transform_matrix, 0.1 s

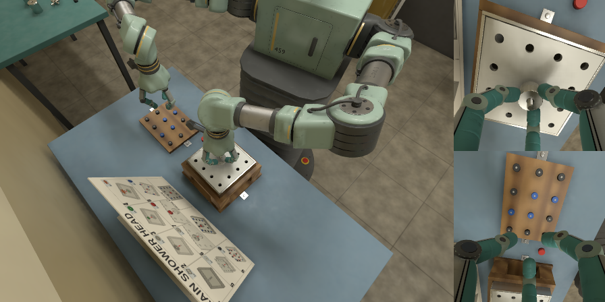R 402 -308 171, 0 0 -100, -82 57 0, 35, tips 0 -26 147, 22 13 147, -22 12 147. L 457 -50 127, 0 0 -100, -84 -54 -1, 25, tips 0 20 146, 13 -13 145, -22 -6 146. Base. Camera 744 160 818, -40 -26 -88, -52 85 -1
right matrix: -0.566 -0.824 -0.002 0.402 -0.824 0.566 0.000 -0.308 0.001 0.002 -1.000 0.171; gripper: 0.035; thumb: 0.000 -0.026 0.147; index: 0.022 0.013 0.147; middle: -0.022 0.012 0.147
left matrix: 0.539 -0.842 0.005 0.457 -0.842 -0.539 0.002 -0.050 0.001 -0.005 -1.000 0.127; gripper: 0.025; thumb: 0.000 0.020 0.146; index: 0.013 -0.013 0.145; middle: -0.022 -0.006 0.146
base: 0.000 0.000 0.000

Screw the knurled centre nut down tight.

right thumb: 0.000 -0.025 0.147; index: 0.022 0.013 0.146
left matrix: 0.180 -0.984 0.004 0.456 -0.984 -0.180 0.002 -0.050 -0.001 -0.005 -1.000 0.126; gripper: 0.010; thumb: 0.000 0.000 0.135; index: -0.004 0.009 0.130; middle: 0.008 0.002 0.130
